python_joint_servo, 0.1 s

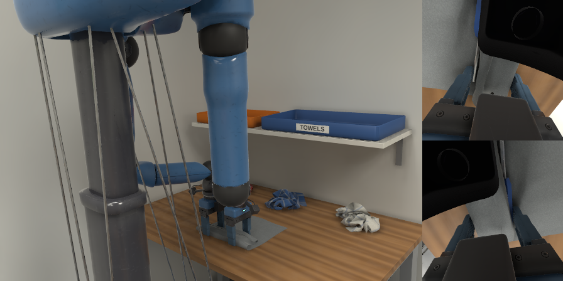R joints -39 -2 86 0 -84 -51, 346 -4 17, 0 0 -100, 100 0 0, 69. L joints -20 -11 95 0 -84 -70, 345 120 17, 0 0 -100, -100 0 0, 69. Torso joints 770. Camera -565 -805 623, 69 69 -20, 70 -71 -5
right.servo_j([-0.672, -0.028, 1.495, 0.000, -1.464, -0.898])
right.gripper.move(0.069)
left.servo_j([-0.345, -0.184, 1.651, 0.001, -1.468, -1.229])
left.gripper.move(0.069)
torso.move(0.770)

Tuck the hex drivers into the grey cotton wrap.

right.servo_j([-0.679, -0.039, 1.507, 0.000, -1.465, -0.891])
right.gripper.move(0.066)
left.servo_j([-0.351, -0.195, 1.659, 0.001, -1.466, -1.223])
left.gripper.move(0.065)
